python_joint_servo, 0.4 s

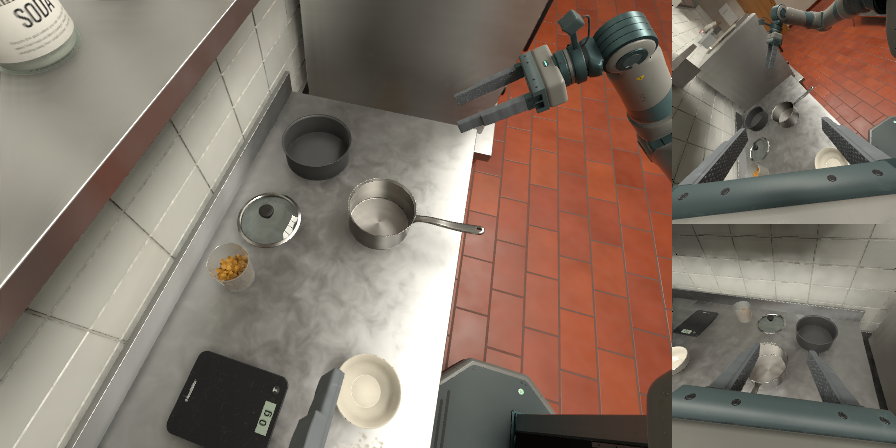R joints -21 64 56 131 -97 75 17, 485 -512 342, 79 21 -57, 15 -98 -14, 82. L joints 72 36 -29 112 -69 85 -42, 522 76 479, 0 -85 -53, -87 26 -43, 128. Torso joints 821. Camera 567 73 833, 15 -46 -87, -95 -30 -1
right.servo_j([-0.375, 1.115, 0.983, 2.278, -1.693, 1.312, 0.293])
right.gripper.move(0.082)
left.servo_j([1.249, 0.631, -0.499, 1.961, -1.200, 1.488, -0.742])
left.gripper.move(0.128)
torso.move(0.821)

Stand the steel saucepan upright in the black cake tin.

right.servo_j([-0.363, 1.172, 0.596, 2.254, -1.999, 1.104, 0.514])
right.gripper.move(0.060)
left.servo_j([1.250, 0.631, -0.499, 1.960, -1.199, 1.488, -0.741])
